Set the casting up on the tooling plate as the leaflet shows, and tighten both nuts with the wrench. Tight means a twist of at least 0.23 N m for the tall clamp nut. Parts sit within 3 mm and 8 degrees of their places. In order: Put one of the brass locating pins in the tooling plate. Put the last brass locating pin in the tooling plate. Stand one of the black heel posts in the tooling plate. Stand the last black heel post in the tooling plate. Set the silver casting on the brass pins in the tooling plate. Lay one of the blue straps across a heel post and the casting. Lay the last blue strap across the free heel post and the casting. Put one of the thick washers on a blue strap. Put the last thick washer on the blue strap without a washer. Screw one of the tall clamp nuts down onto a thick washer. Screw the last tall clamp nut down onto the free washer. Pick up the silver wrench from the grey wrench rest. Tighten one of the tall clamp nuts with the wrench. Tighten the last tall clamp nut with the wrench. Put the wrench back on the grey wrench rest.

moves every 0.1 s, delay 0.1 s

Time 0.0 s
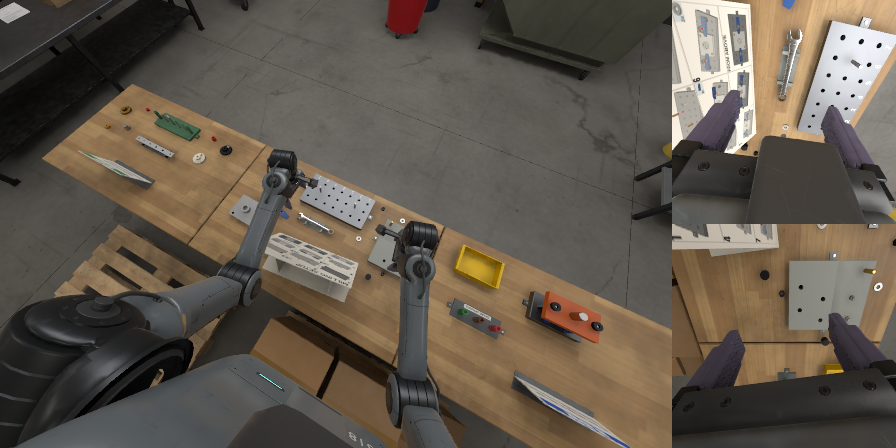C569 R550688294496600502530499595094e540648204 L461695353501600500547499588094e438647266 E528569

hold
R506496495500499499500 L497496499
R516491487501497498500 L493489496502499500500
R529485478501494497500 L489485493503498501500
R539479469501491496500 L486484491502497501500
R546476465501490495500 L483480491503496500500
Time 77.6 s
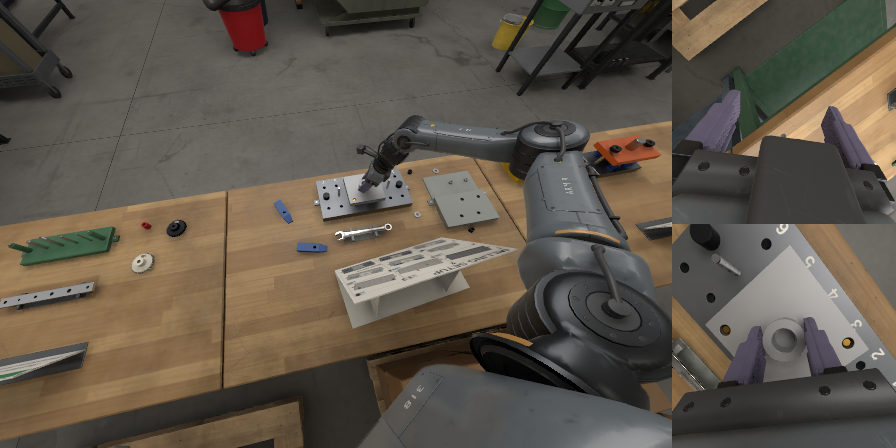C563 R526678382466593511531500595044e600581329 L384667185466594506419468550094e483652160 E459563

R500502501
R500501501
R500499501
hold
hold
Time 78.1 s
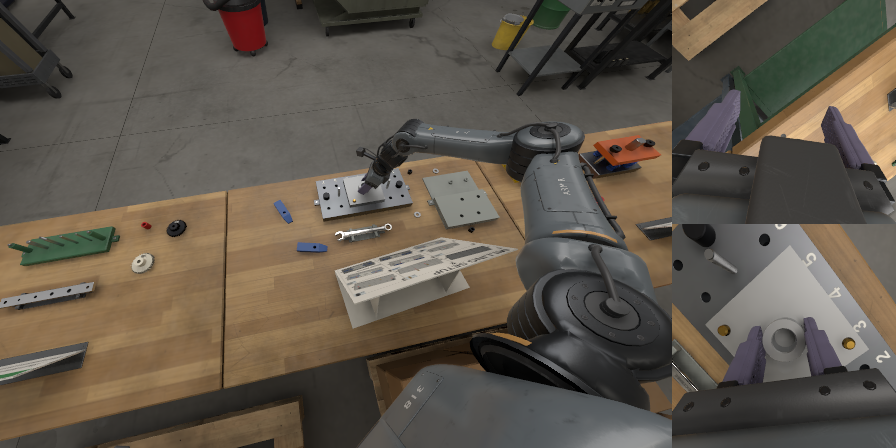C563 R526681382466593511531500595044e599582329 L384667185466594506419468550094e483652160 E459563

R500500501500500500514
hold
hold
hold
hold
hold
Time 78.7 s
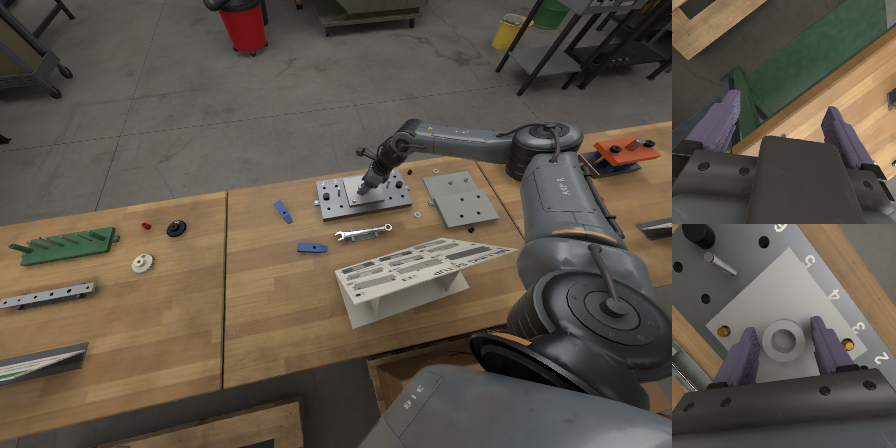C563 R526680382466593511531500595058e599582329 L384667185466594506419468550094e483652160 E459563

R500494498
R497482495500499500500
R489476486500498500500
R479477473500496499500
R471483462499495499500
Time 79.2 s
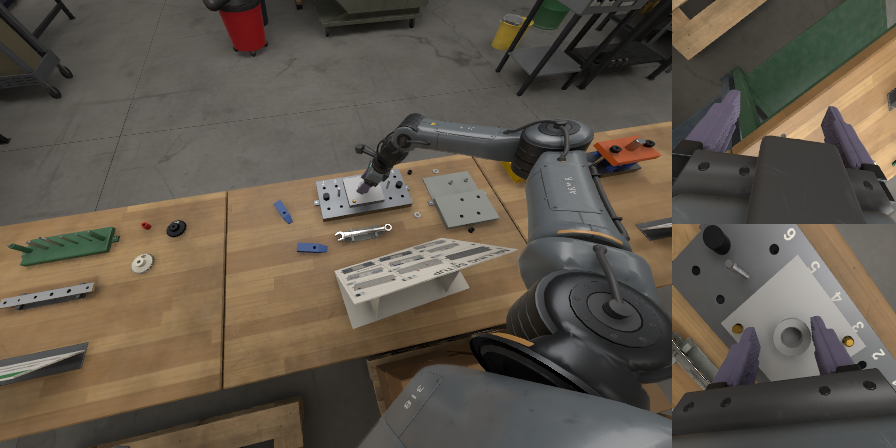C563 R524674379466593511530500595058e601579329 L384667185466594506419468550094e483652160 E459563

R467491457499494500500e494495503
R466497455500494500500e488500505
R467499456500494499500e484503506
R467503455500494499500
R466505456500494500500
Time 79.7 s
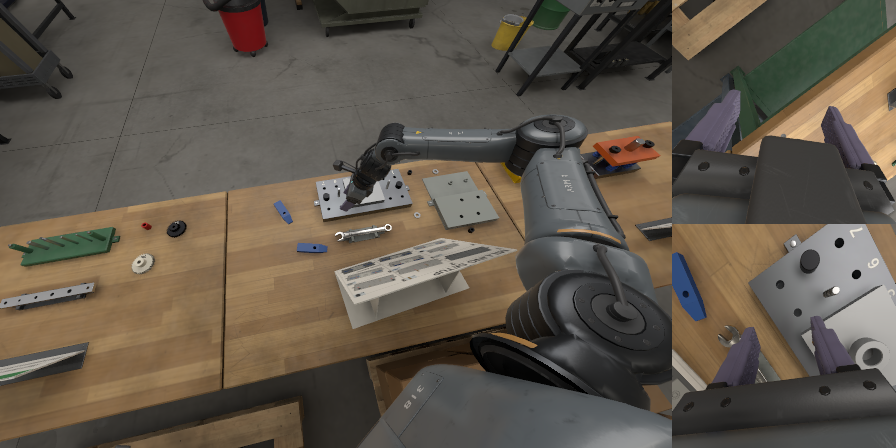C563 R504670354466594506518500598058e594580331 L384668185466594506419468550094e483652160 E459563

R467509456499494500500
R468512457499494500500
R470515460500494500500
R474517466500495500500
R481516474500496500500
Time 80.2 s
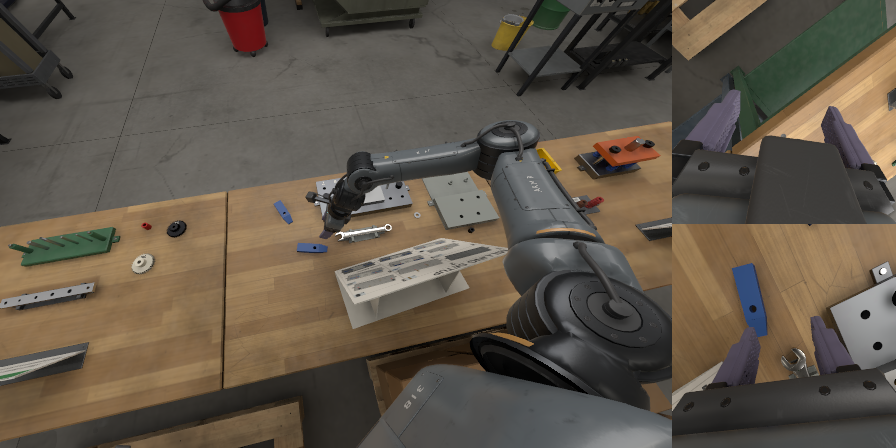C563 R488675332466594503508500600058e582585334 L384668185466594506419468550094e483652160 E459563

R487512483
R493507490500499500500e490502501
hold
hold
hold
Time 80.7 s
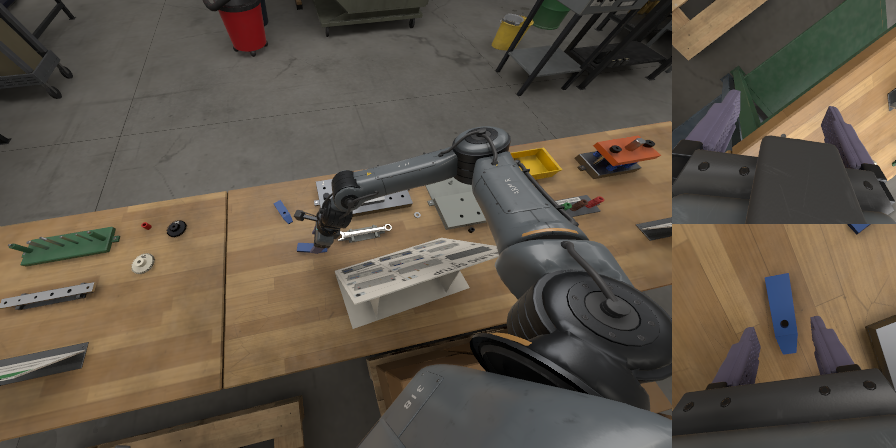C563 R482680323466594501504500600058e574589334 L384668185466594506419468550094e483652160 E459563

hold
R499500500
R498502500
R494510500
R489519500500501500500
R488522500
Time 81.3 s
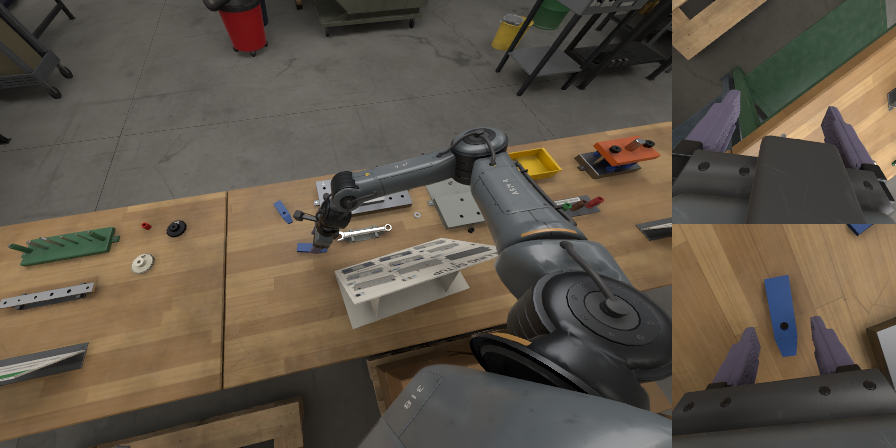C563 R480683323466594501504500600058e571591334 L384668185466594506419468550094e483652160 E459563

R491521500500501501500
R494517500
R497513500
R498506500
R499502500
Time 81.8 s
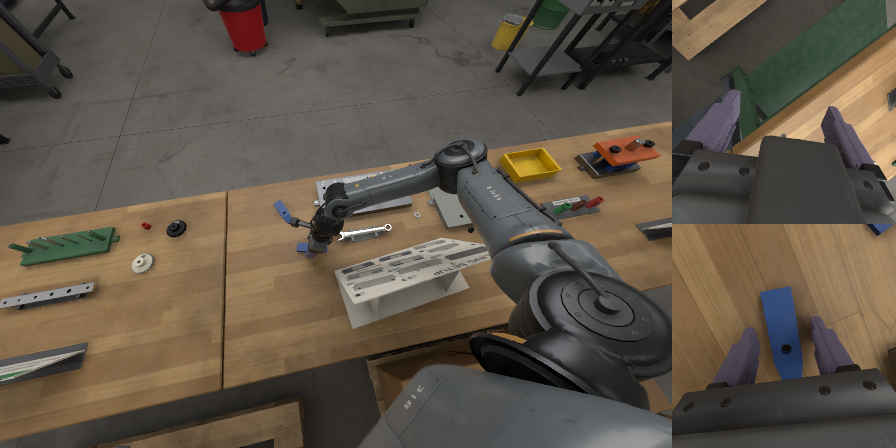C563 R476693323465594501505500600058e567596333 L384668185466594506419468550094e483652160 E459563

hold
R500500500500500500463
hold
hold
hold
hold
